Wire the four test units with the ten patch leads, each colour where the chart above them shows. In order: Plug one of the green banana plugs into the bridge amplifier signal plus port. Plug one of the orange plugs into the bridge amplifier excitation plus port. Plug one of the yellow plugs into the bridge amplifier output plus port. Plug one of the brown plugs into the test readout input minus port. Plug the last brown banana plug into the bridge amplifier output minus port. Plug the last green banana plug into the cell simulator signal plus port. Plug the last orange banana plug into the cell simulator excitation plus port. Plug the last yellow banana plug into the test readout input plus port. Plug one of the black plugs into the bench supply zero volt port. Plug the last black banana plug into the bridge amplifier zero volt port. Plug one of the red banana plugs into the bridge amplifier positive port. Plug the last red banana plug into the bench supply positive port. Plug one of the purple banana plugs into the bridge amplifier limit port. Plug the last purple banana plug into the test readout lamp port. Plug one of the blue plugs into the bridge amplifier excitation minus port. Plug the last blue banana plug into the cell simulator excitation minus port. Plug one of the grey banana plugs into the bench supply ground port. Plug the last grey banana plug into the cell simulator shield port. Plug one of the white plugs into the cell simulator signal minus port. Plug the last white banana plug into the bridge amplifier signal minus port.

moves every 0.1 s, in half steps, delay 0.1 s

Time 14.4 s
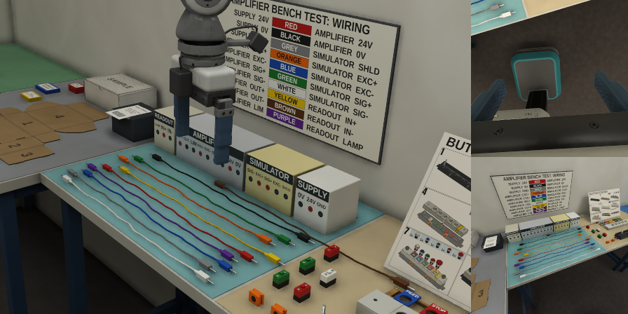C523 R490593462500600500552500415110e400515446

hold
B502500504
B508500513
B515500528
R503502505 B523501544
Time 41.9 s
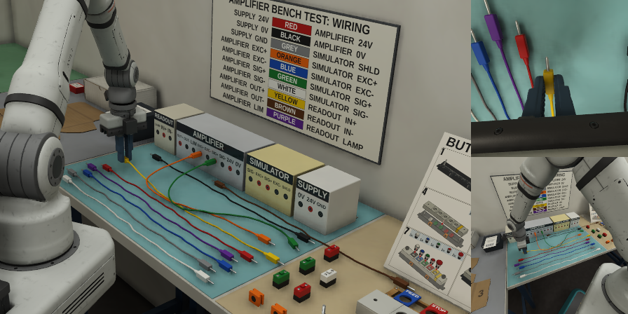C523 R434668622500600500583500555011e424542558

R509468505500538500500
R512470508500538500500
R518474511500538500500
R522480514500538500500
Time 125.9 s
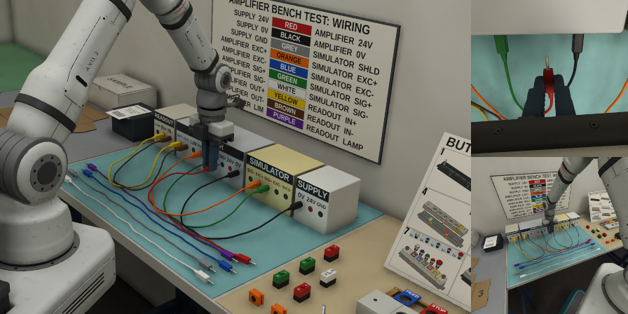C523 R492664598499600500569500428011e453540544

R509510509
hold
R500500500
hold
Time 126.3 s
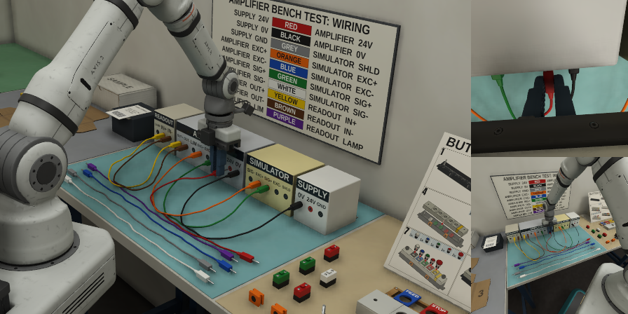C523 R495667600500600500566500425011e456543546

R500500500
R503500501
R506498504
R510498508
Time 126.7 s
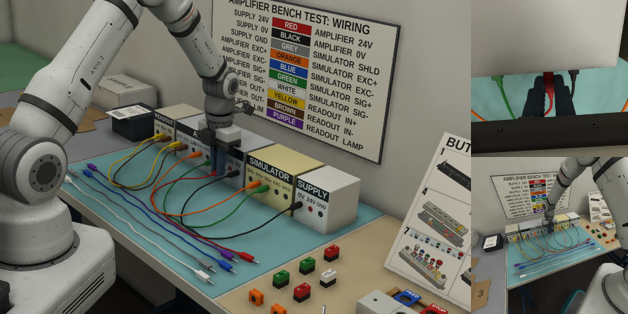C523 R496667601500600500566500425011e456544547

R512500512
R515500513
R517500514
R521500517
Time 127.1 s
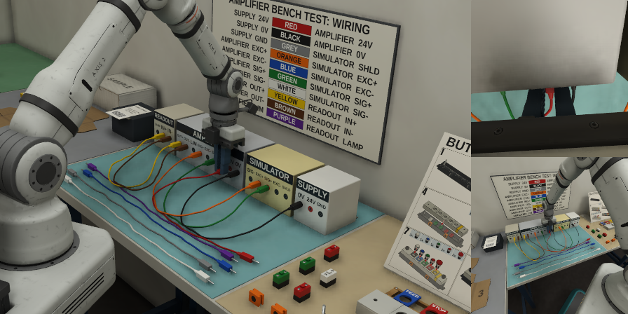C523 R498667603499600500566501425011e457546548

R522500519
R522500519
hold
R510500507
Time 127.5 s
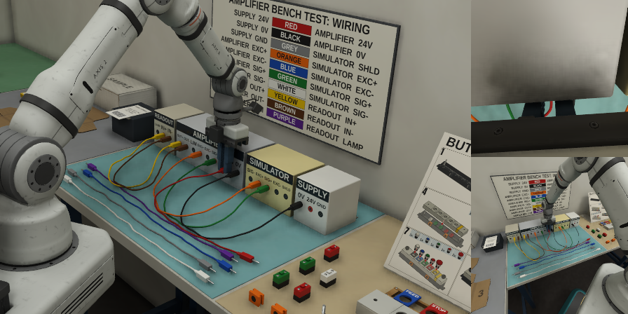C523 R500667604498600499566501425011e459548549

R501500497
R498500496
hold
hold
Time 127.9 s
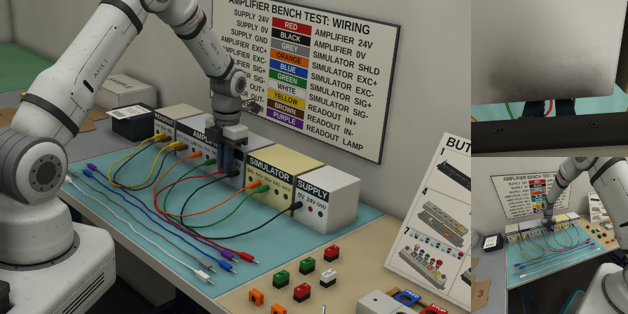C523 R500668604500600501566501425011e458546548

R498498496500502500510
R498498496500502500509
hold
hold
hold
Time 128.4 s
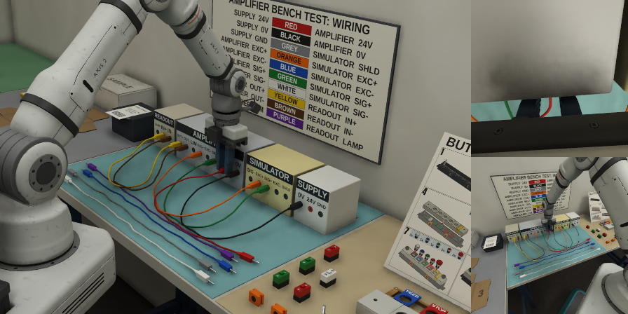C523 R499667604500600501565501424020e458546548

hold
R500500500
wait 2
R496486495
R492470488
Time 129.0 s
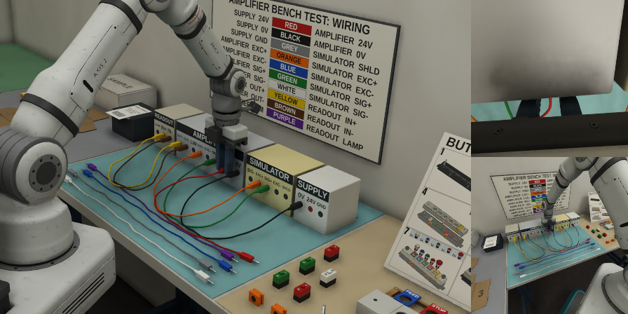C523 R499666604500600501565501424020e457545548

R494462468500510500500
R498466448500522500500
R507478433498530501500
R511490429498534501500
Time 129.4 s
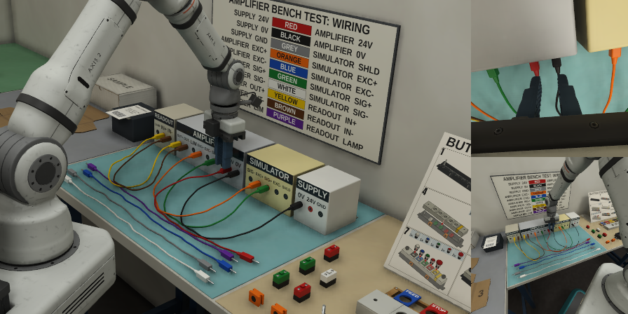C523 R499660594500600500554500416020e455538540

R514496425500536500500
R515498423500538500500
R516500424499538498500
R514500425497536499500
